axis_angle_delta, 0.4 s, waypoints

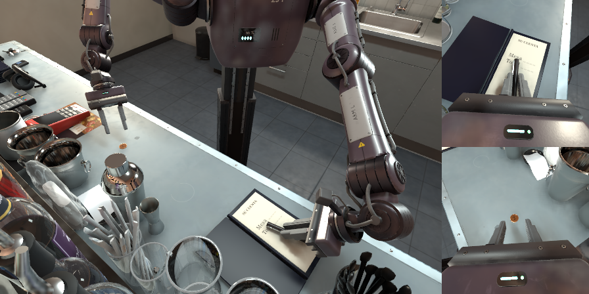R 223 -457 51, 65 19 -74, 29 -96 1, 42. L 613 -24 21, -37 -56 -74, -83 56 0, 11. Camera 875 -236 563, -71 12 -69, 14 99 3

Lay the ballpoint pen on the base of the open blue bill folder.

right position: 0.1 0.0 0.0
left position: 0.0 0.0 -0.3; rotation: 0.66 0.53 0.54 0.1; gripper: 2.7
